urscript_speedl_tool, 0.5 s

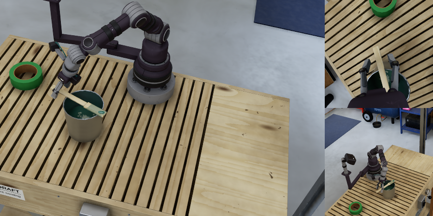R -216 922 896, -32 93 20, 52 0 86, 46. Camera 1956, 7 73 67, 99 -10 0

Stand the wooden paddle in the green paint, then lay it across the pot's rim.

speedl(in_tool([0.012, 0.002, -0.032, 0.00, 0.00, 0.00]), a=5)
rq_move(16)
